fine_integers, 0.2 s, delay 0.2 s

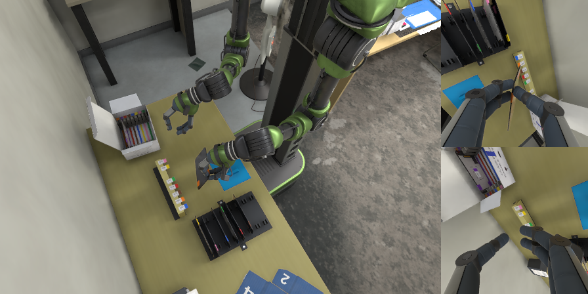R 510 -14 1047, 54 4 -84, -73 53 -44, 17, tips 0 -18 145, 12 17 146, -12 17 147. L 503 203 1043, 42 -12 -90, 75 -51 41, 0, tips 0 5 144, 12 -8 146, -12 -9 146. Base. Camera 673 537 1963, -25 -38 -89, -84 55 0
51036,-1397,104745,-12781,22749,-3236,1749,0,-1781,14519,1152,1692,14643,-1151,1664,14657,50277,20312,104277,24504,13431,4551,0,0,505,14353,1151,-805,14561,-1152,-932,14597,0,0,0

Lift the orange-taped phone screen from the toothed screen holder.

47807,6461,106072,-10349,21725,-3877,1745,0,-1862,14514,1152,1648,14648,-1151,1622,14673,53500,12170,106056,24408,10613,6973,0,0,-1212,13418,1152,707,13790,-1151,647,13797,0,-17,-2
